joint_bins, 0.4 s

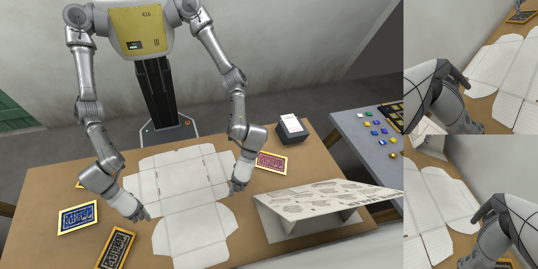R joints 46 16 -17 67 40 -62 -15, 819 -138 87, 11 8 -99, 79 60 14, 48, tips 11 7 134, 16 94 136, 7 47 80, -10 43 71. L joints 43 30 -22 72 53 -59 -13, 810 247 99, 11 -9 -99, -83 55 -14, 47, tips 11 -7 134, 16 -95 136, 6 -47 80, -11 -44 71. Torso joints 833. Base. Camera 1035 53 877, -53 14 -83, 25 97 0

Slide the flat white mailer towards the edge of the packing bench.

128 128 128 127 128 129 128 118 128 128 128 128 128 128 128 128 128 128 128 128 127 123 127 125 124 131 124 117 128 128 128 128 128 128 128 128 128 128 128 128 129 128 128 128
